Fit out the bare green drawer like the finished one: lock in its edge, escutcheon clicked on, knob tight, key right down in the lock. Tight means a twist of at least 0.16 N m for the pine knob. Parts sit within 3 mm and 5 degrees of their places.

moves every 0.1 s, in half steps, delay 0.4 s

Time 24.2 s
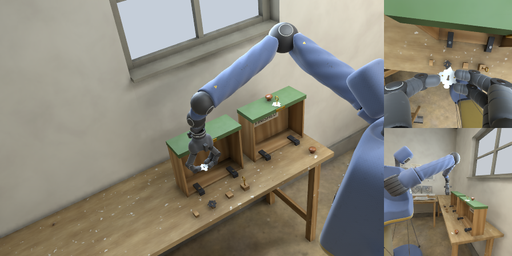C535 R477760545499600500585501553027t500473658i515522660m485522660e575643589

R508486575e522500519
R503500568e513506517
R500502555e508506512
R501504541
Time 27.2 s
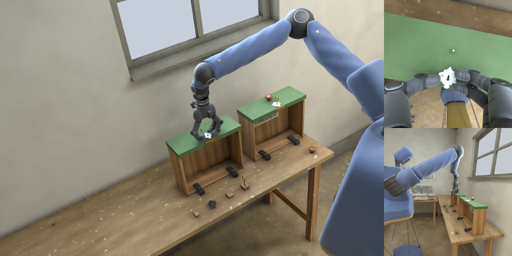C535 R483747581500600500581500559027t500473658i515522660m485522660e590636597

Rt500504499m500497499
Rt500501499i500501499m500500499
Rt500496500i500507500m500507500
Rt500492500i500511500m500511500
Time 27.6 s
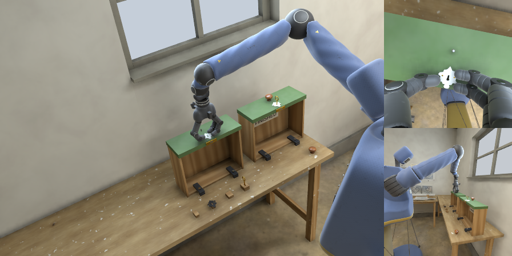C535 R483748581500600500581500559027t500473658i515522660m485522660e590636598

Rt500492501
Ri500506500m500506500
hold
hold
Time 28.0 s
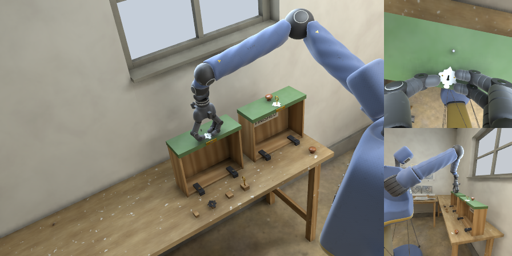C535 R483748581500600500581500559028t500473658i515524660m485523660e590636598

hold
R501494496
R501490496
R500488498
R500488498
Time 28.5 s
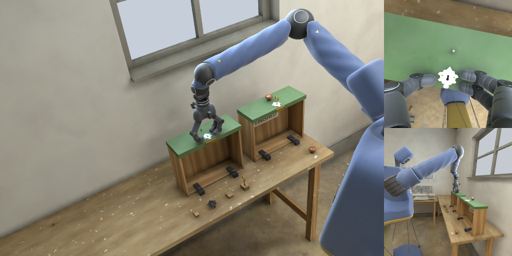C535 R483748581500600500581500559046t500465659i515533660m485533660e590636598

hold
hold
hold
Rt500507499i500492500m500492500
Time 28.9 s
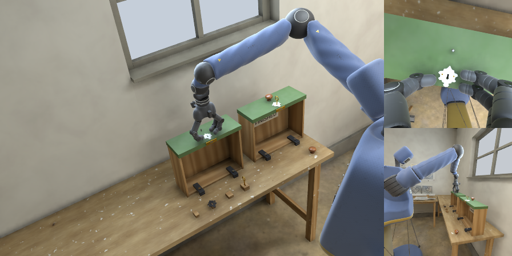C535 R483746581500600500581500559046t500465659i515533660m485533660e590635597

Rt500511499i500488500m500488500
Rt500511500i500488500m500488500
Rt500510500i500489500m500489500
Rt500508500i500495500m500495500
Rt500506500i500495500m500495500
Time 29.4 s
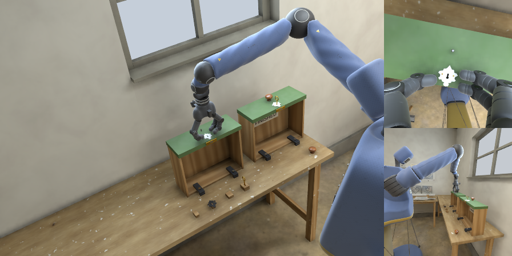C535 R483746581500600500581500559039t500468659i515530660m485530660e591635597

Rt500499498i500496498m500496498
Rt500499500i500498500m500498500
Rt500502499i500498499m500498499
Rt500508496i500494497m500494497
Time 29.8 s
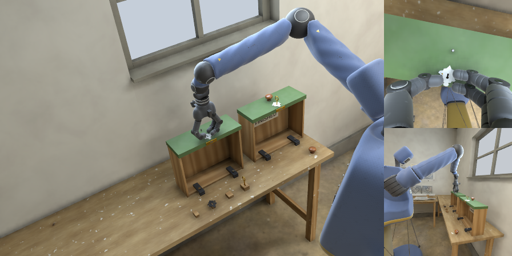C535 R483746581500600500581500559015t500480659i515518660m485518660e591635597

Rt500501500i500499500m500499500
Rt500499502i500502502m500502502
R498498498
R498502498i500502501m500502501
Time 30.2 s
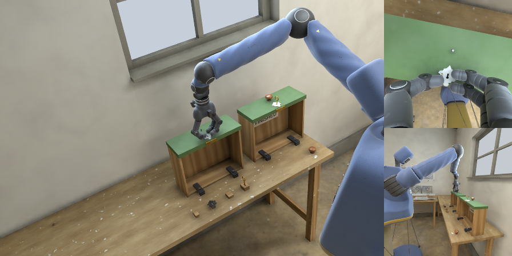C535 R483746581500600500581500559011t500482658i515515659m485515659e591635597

R498506498
R498508498
R498508498
R501508496
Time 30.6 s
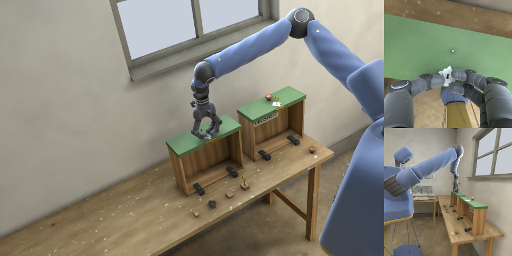C535 R483746581500600500581500559010t500483659i515515660m485515660e590635597

R501510496
R501514496
R501518496500500500500
R501520496i500501501m500501501
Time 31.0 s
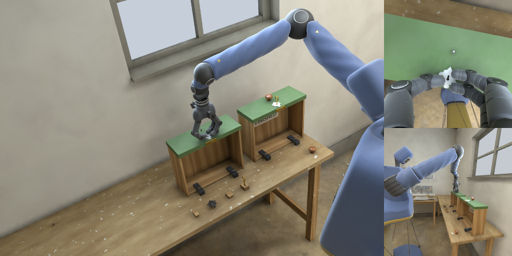C535 R483747581500600500581500559010t500483658i515516660m485516660e590636597

R501522496
R501526496t500500502i500501502m500501502
R501530496t500500501i500500501m500500501
R498498498500500500500t500503500i500498500m500498500
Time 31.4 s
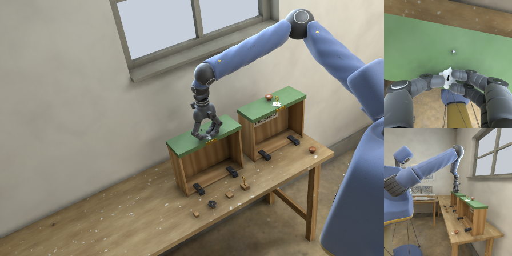C535 R483748581499600500581500559011t500483657i515516659m485516659e590637598

R500498498t500505499i500496500m500496500
Rt500506498i500495499m500496499
Ri500496499m500496499
Rt500503499
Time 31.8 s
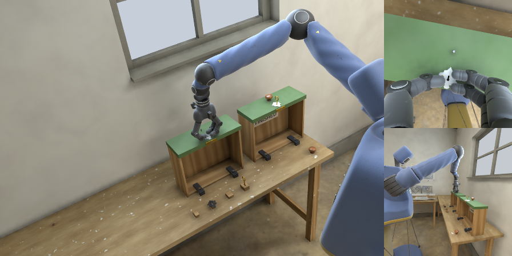C535 R483748581499600500581501559011t500483657i515516658m485516658e590637598

Ri500498500m500498500
R501498496500500498500t500494504i500505503m500505503
R501490496m500506503e492496498
R501476496i500507503m500507503e494482501
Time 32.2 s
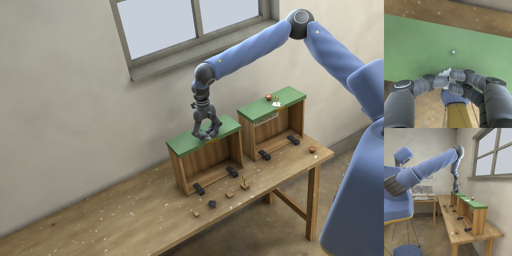C535 R483748582499600500581501559000t500489655i515512657m485512657e590637599

R500460498t500496501i500504502m500503501e498466502
R500446498t500499500i500501500m500500501e498458500
R501442496i500499500m500499500e498456498
R499450496e496460499
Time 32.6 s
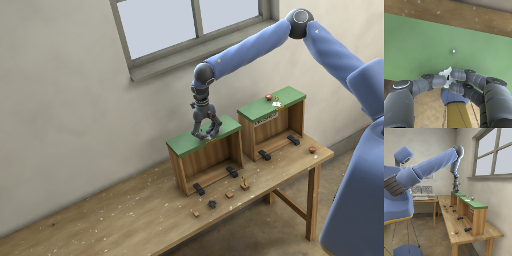C535 R483747581500600500581500559008t500485658i515515660m485515660e590636598

R498456498e496462501
R498458498e496462501
R501464496e495466503
R501478496e495478505
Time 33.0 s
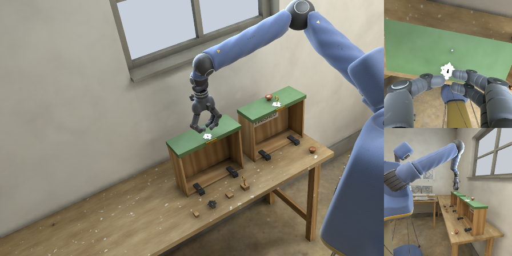C535 R483736581500600500581500559011t500483659i515517660m485516661e590627598

hold
hold
hold
hold
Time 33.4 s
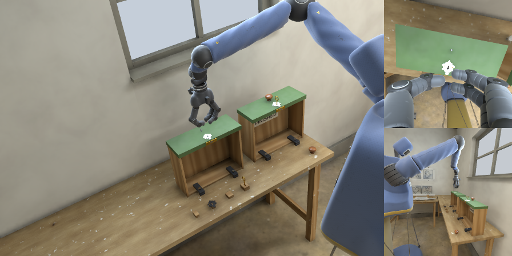C535 R483729581500600500581500559011t500483659i515516660m485516660e590618598

R505496497t500499500i500501500
R520496500t500491500i500509500m500509500
R541496507t500482500i500517500m500517500
R570500515
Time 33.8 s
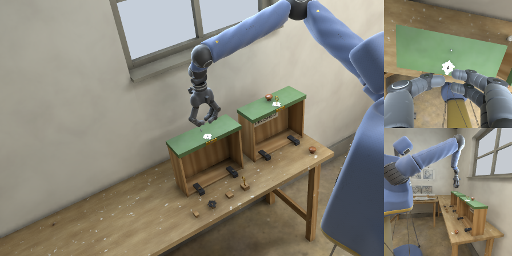C535 R483729582500600500581500559011t500483659i515516660m485516660e590617598

R591502522500498500500
R601504524
R606506523
R606508521e591500544
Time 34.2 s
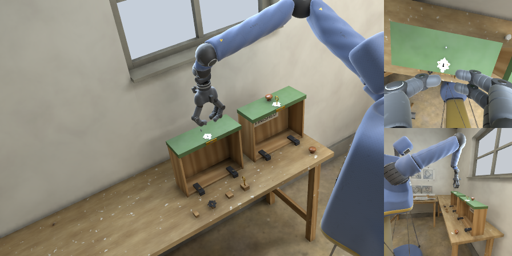C535 R489728583500600500581500559034t500471659i515527660m485527661e594616601

R607506523498498498500e594500539
R607506523e596502537
R607506523e597508535
R607506523500498498500e599510532
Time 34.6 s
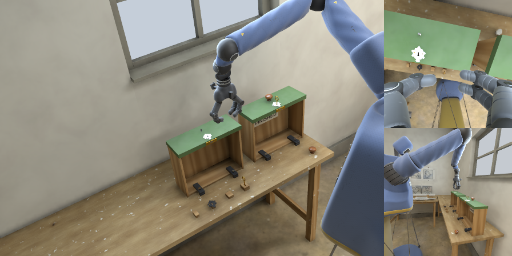C535 R511730589499600500580500559046t500465659i515533660m485533661e612615611

R605506525e600512528
R607506525500498498500e603512525
R607506523e604514523
R606506523500498498500e606518519
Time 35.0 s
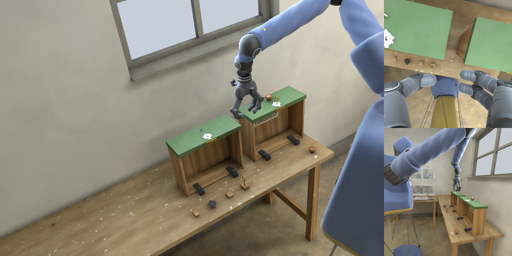C535 R534732594499600500580501560046t500465659i515533660m485533661e634615619

R606506523e607524515
R606506523500498498500e610528512
R607506523e611530508
R607506525500498498500e612534504
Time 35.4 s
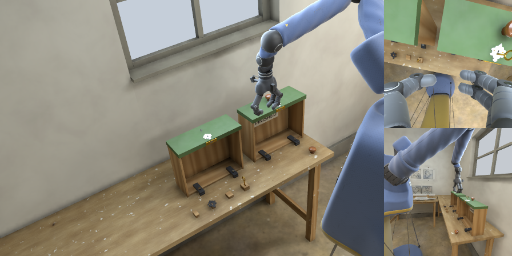C535 R557734600499600500579501561046t500465659i515533660m485533661e657617624

R605508525e613540500
R604518523500498498500e609548499
R602530522e603556498
R590550520500498498500
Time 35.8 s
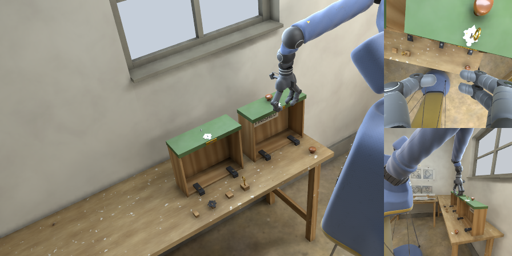C535 R580736606499600500578501562046t500465659i515533660m485533661e681623627

R576568517
R557586512501498496500e545566512
R538596506e521558515
R518604500500498498500e504552519
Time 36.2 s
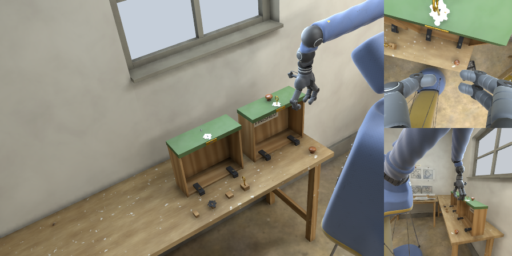C535 R599740611499600500577501563046t500465659i515533660m485533661e705632626

R507606497e491552523
R503606497e485548523
R501602496e481550522
R501592496e486546519
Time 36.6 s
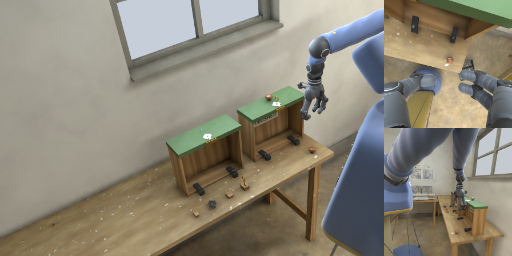C535 R612761614500600499576500565046t500465659i515533660m485533661e715646628

R501584496502498502500
R498570498e495552515
R498558498e505562513
R500542498e510562508
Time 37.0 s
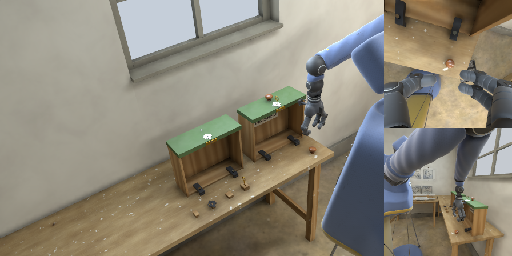C535 R613784614501600499576500565046t500465659i515533660m485533661e710655633

R501530496e515556505
R501514496e514534501
Re511516498
hold
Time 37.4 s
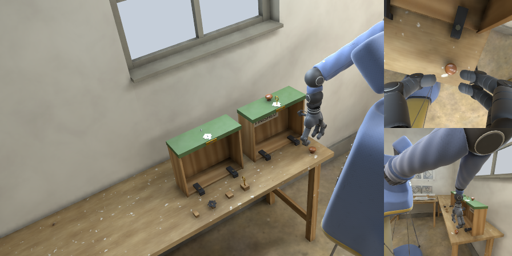C535 R613799614500600499575500566046t500465659i515533660m485533661e707665637

hold
R503518503e512526501
R507536506e516550501
R507544506e516558501
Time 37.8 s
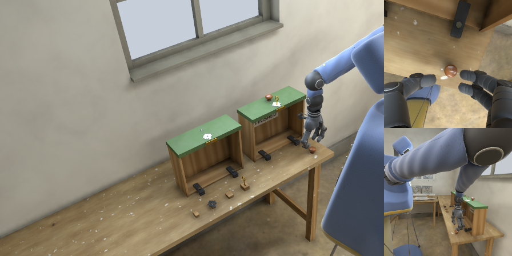C535 R613802614500600500575500566046t500465659i515533660m485533661e708672638

R505540503e510550500
R502532498502502500500e504536501
R501524496e502524500
R498512498
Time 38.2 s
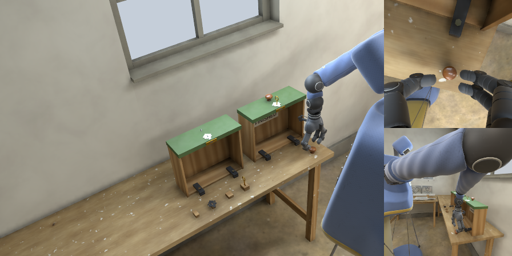C535 R614808615500600499575500566046t500465659i515533660m485533661e709676638

hold
hold
hold
hold
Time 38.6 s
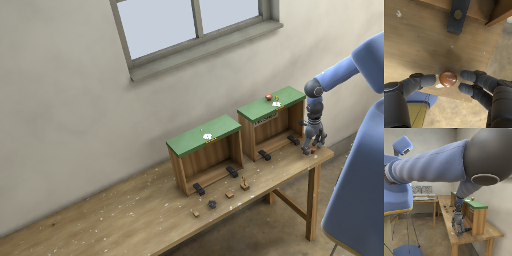C535 R614815615500600500576500565046t500465659i515533660m485533661e709684639

Rt500503500i500495500m500495500
Rt500504500
Ri500495500m500494500
Rt500506500i500495500m500494500
Ri500495500m500494500
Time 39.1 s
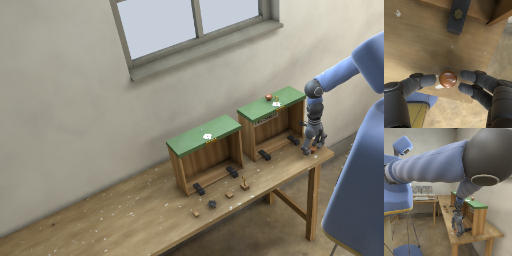C535 R614815616500600500576500565046t500465659i515533660m485533661e709684639

Rt500504500i500495500m500494500
Rt500498500i500499500m500494500
Rt500505497i500494497m500495497
Rt500513493i500489494m500490494
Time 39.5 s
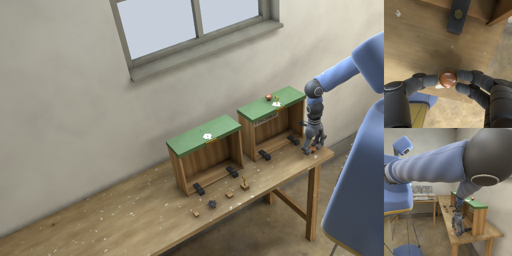C535 R614815616500600500576500565035t500469659i515527660m485527660e709684639

Rt500516492i500488494m500490494
Rt500513495i500491497m500491496
Rt500514495i500490497m500489496
Ri500489496
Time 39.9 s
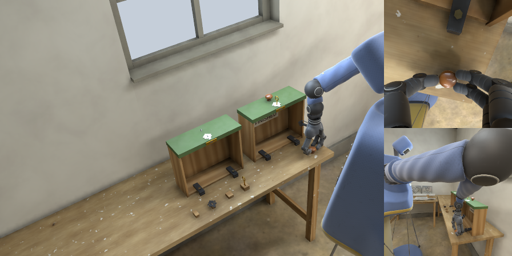C535 R614815616500600500576500565029t500471658i515523660m485522660e709684639

Rt500514494m500488495
R500494498
R500478498t500514493i500488495m500487494
R500456498500498500500t500515493i500487495
R498428498500496500500m500486494
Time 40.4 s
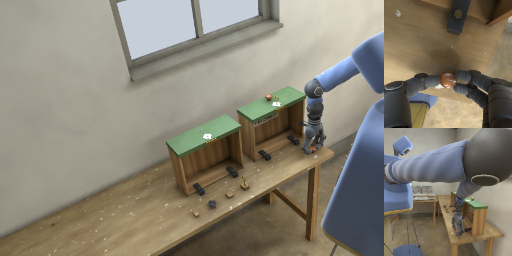C535 R614815616500600500576500565027t500473658i515523660m485522660e709684639

R498408498500496500500
R498396498500494498500t500517491i500485493m500485492e521460488
R498392498500490498500t500518491m500484492e519456488
R498388498500488498500e521456486
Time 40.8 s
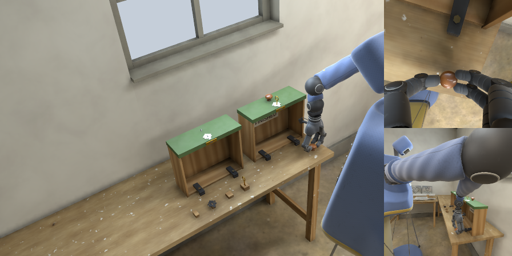C535 R614811616500600500576500565027t500473658i515523660m485522660e711683638

R498386498500488498500
R498388498498488498500
R498390500498486498500e513458487
R498400498500486498500e512444484
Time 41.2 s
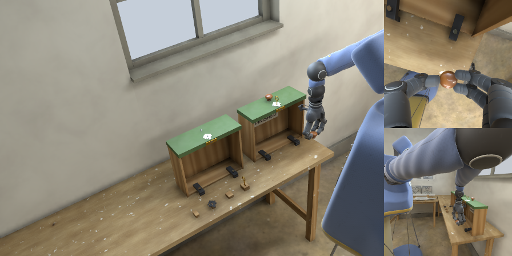C535 R614787616499600500572500570026t500473658i515522660m485522660e716675636

R497410497500488498500e504436482
R493414496498488498500e502434482
R482406496498488498500e494424480
R469400493500484500500e480412477
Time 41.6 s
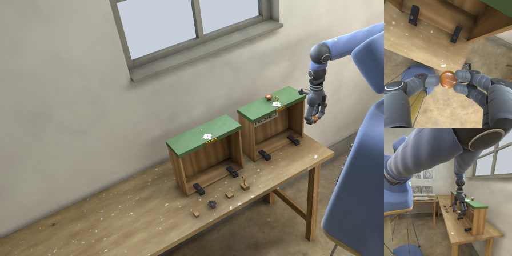C535 R614767616499600500566500575026t500473658i515522660m485522660e719666633

R449404489500484500500e459390473
R431418487500484498500e439378470
R413436485500482498500e420400481
R401456483500482500500e409436494
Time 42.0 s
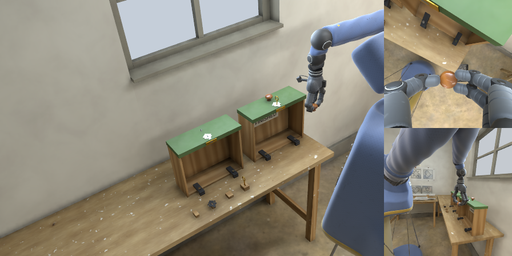C535 R613748615500600500559500581026t500473658i515522660m485522660e719651629

R396476481498482502500e403458503
R396490481500482502500
R394496481500482502500
R392498478500484502500
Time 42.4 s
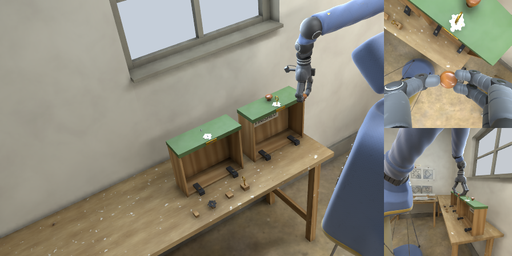C535 R596730613501600500546499589026t500473658i515522660m485522660e705626623

R392498480500484502500e394482497
R392498480502482502500
R392498480502482502500
R392498480500484502500
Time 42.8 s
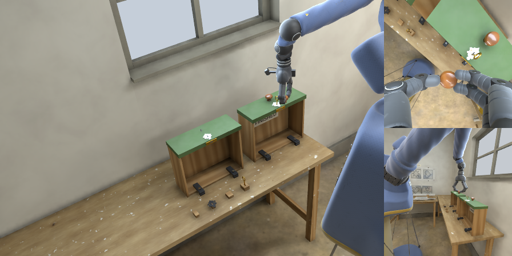C535 R574728609501600500534500594026t500473658i515522660m485522660e682617623

R392498480500484502500e399498486
R394498481502484502500e402496481
R394498481502484502500e402500479
R392498480500486502500e403504477
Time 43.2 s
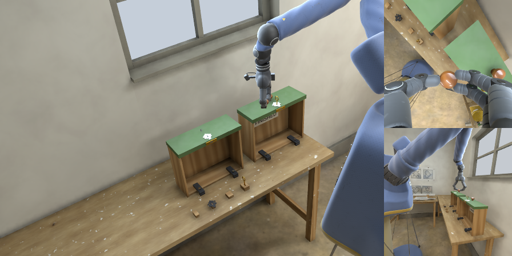C535 R550728606501600500522500598026t500473658i515522660m485522660e657613622

R392498480500486502500
R392498480502486502500
R394498481502488502500
R394498481502490502500
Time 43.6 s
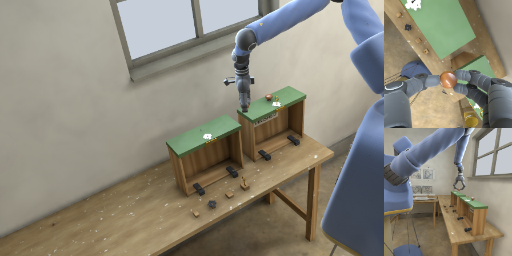C535 R530728603501600500512500599026t500473658i515522660m485522660e635611617

R396498481502490502500
R400502480502490502500
R412510483502492502500
R427524486
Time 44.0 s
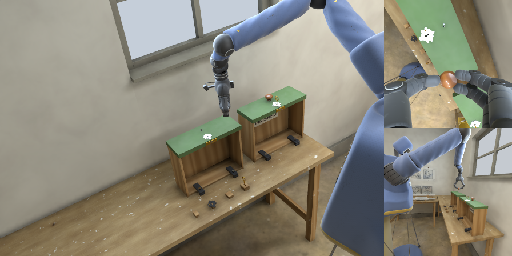C535 R504728599501600500501500600026t500473658i515522660m485522660e613612609

R453536492
R475542494
R491538496
R498528498
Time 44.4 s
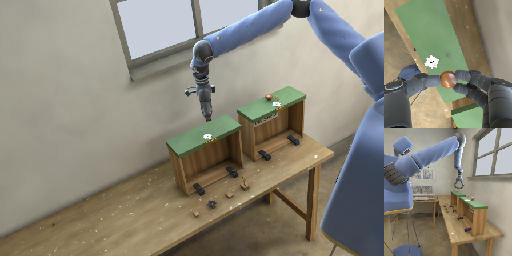C535 R484730595501600500495500600026t500473658i515522660m485522660e594616600

hold
R501502496500500500500
hold
hold
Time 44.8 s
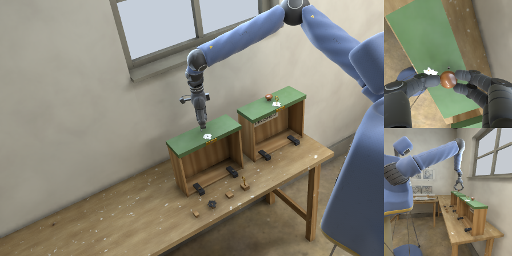C535 R478737594500600500495500600026t500473658i515522660m485522660e586622599

R498498498
R494500499
R490500498
R491500496
R491500496
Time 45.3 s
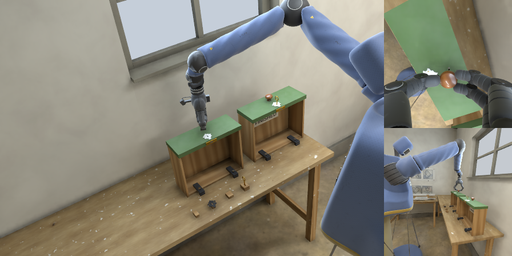C535 R478739594500600500494500600026t500473658i515522660m485522660e586623599

R493502496
R495504497
R497506497
R499508496
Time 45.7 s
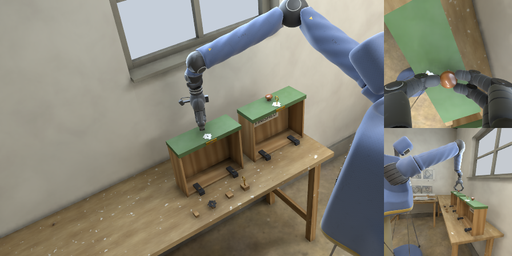C535 R477740594500600500495500600026t500473658i515523660m485522660e584623599

R501508496
R501508496
R500508498
R501510496
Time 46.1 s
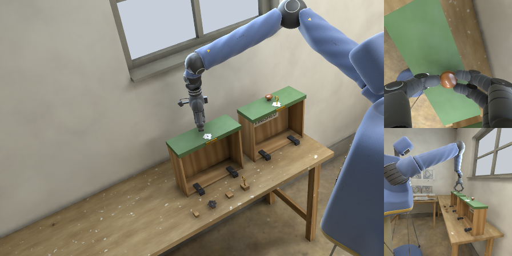C535 R475741594500600500495500600026t500473658i515523660m485522660e583624598

R501510496
R500496498
R500496498
hold
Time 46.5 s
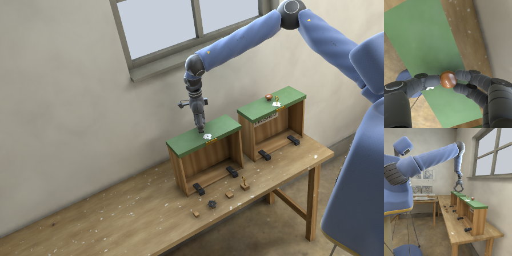C535 R475743594500600500494500600026t500473658i515523659m485522660e583626599

hold
hold
hold
R500498498500542500500
